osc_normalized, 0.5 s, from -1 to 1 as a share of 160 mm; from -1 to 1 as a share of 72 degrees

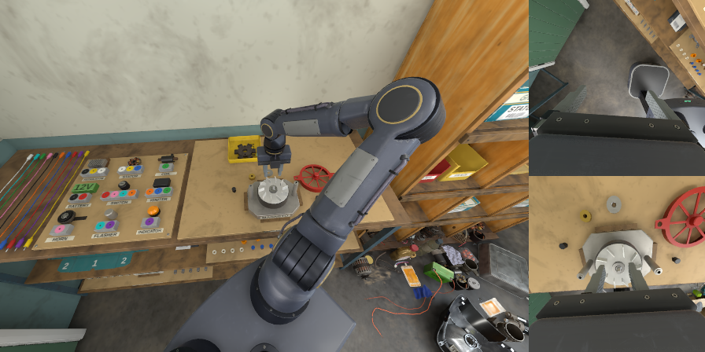R 343 -385 168, 1 0 -100, -60 -80 0, 42. L 325 442 326, 0 0 -100, 0 -100 0, 110. Base. Head -43 52. Camera 25 -49 739, 45 -42 -79, -68 -73 0

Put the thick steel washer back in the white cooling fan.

[0.428, -0.330, -0.423, 0.003, 0.002, 0.000, 0.02, 0.005, -0.011, 0.003, 0.000, 0.000, 0.000, -1.00, 0.000, 0.000, 0.000, 0.000, 0.000]
